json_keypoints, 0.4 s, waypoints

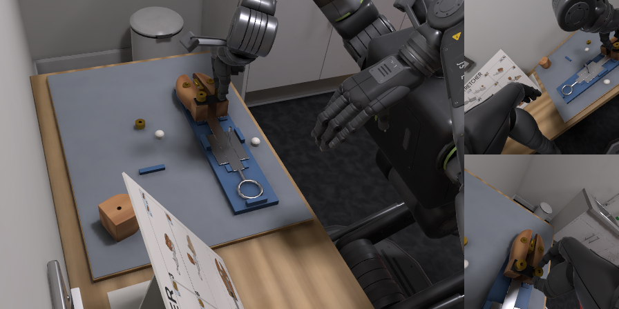R 440 -174 94, 1 0 -100, -7 -100 0, 9, tips 15 31 124, 15 64 126, 7 45 63, -10 43 56, -22 42 51. L 311 106 208, 0 0 -100, -100 0 0, 96, tips 15 12 123, 21 -106 124, 4 -106 125, -13 -107 122, -28 -104 102. Camera 715 605 718, -27 -66 -70, -95 30 9
{"right": {"points": [438.7, -174.0, 214.4, 441.2, -159.3, 94.4, 439.3, -187.8, 94.3], "thumb": [14.8, 31.0, 124.1], "index": [15.1, 64.1, 125.9], "middle": [6.8, 45.1, 62.5], "ring": [-10.4, 43.2, 55.5], "little": [-22.0, 42.0, 51.1]}, "left": {"points": [310.7, 106.5, 328.2, 252.7, 106.3, 208.2, 368.7, 106.5, 208.1], "thumb": [15.1, 12.0, 123.1], "index": [21.1, -105.7, 124.2], "middle": [4.0, -106.2, 125.3], "ring": [-12.5, -106.9, 121.5], "little": [-28.1, -104.4, 102.2]}}

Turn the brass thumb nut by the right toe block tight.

{"right": {"points": [440.4, -174.0, 222.6, 430.1, -160.9, 102.6, 449.8, -186.6, 102.5], "thumb": [14.8, 27.9, 124.1], "index": [15.1, 65.8, 125.3], "middle": [6.8, 44.6, 64.5], "ring": [-10.5, 42.4, 57.4], "little": [-21.4, 41.7, 51.4]}, "left": {"points": [310.3, 106.7, 328.3, 252.2, 106.6, 208.4, 368.2, 106.8, 208.3]}}
